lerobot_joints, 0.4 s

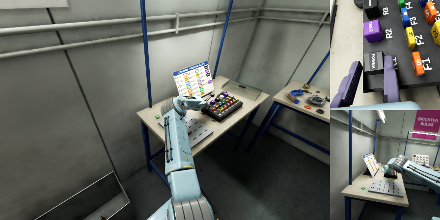R joints 30 76 -47 64 -27 11 -99, 482 -674 62, 1 -86 -50, -100 -1 0, 37. Torso joints 575. Base. Head -38 38. Camera 7 131 712, 61 -49 -62, -62 -78 0
{"j1.pos": 30.0, "j2.pos": 76.2, "j3.pos": -47.4, "j4.pos": 63.5, "j5.pos": -27.0, "j6.pos": 10.9, "j7.pos": -98.7, "grip.pos": 51, "t1.pos": 575.0, "forward.pos": 0.0, "left.pos": 0.0, "turn_left.pos": 0.0, "pan.pos": -38.4, "tilt.pos": 38.4}

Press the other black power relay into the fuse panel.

{"j1.pos": 26.8, "j2.pos": 70.7, "j3.pos": -47.4, "j4.pos": 70.6, "j5.pos": -27.1, "j6.pos": 9.4, "j7.pos": -98.3, "grip.pos": 51, "t1.pos": 575.4, "forward.pos": 0.0, "left.pos": -0.2, "turn_left.pos": 0.0, "pan.pos": -38.4, "tilt.pos": 38.4}
